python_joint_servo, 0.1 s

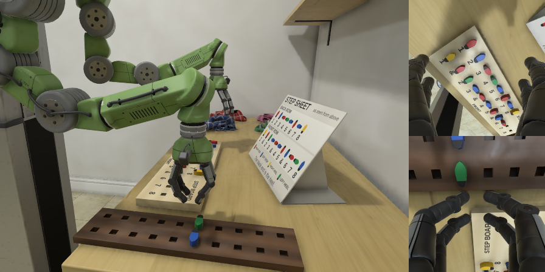R joints 7 -29 69 66 130 136 -48, 437 -240 75, 0 1 -100, -98 17 1, 18, tips 19 -17 147, 18 17 146, -18 18 147, -18 -17 147. L joints 15 -4 76 43 115 154 -123, 520 312 189, 0 0 -100, 73 -68 1, 126, tips 18 74 147, 18 -74 147, -18 -74 147, -18 74 147. Torso joints 720. Base. Camera 457 -802 379, 1 96 -27, 100 -1 1
right.servo_j([0.126, -0.499, 1.213, 1.147, 2.261, 2.374, -0.839])
right.gripper.move(0.018)
right.move_thumb(0.019, -0.017, 0.147)
right.move_index(0.018, 0.017, 0.146)
right.move_middle(-0.018, 0.018, 0.147)
right.move_ring(-0.018, -0.017, 0.147)
left.servo_j([0.258, -0.063, 1.334, 0.744, 2.004, 2.694, -2.151])
left.gripper.move(0.126)
left.move_thumb(0.018, 0.074, 0.147)
left.move_index(0.018, -0.074, 0.147)
left.move_middle(-0.018, -0.074, 0.147)
left.move_ring(-0.018, 0.074, 0.147)
torso.move(0.720)
base.move(0.000, 0.000, 0.000)

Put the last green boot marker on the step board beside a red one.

right.servo_j([0.203, -0.416, 1.145, 1.094, 2.301, 2.300, -0.869])
left.servo_j([0.258, -0.063, 1.335, 0.743, 2.003, 2.694, -2.152])
